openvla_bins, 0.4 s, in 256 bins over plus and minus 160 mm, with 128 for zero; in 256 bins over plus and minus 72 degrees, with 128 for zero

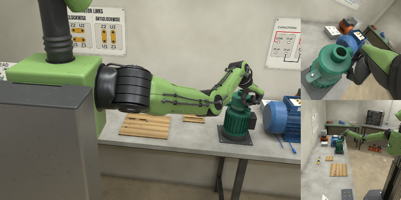R 458 30 1219, -2 89 46, 97 -10 23, 0, tips 17 35 107, 19 55 108, 6 45 63, -10 43 56. Base. Camera 767, 2 -89 -46

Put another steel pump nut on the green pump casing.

128 130 129 128 128 128 0 128 128 128 128 128 128 128 128 128 128 128 128 128 128 128
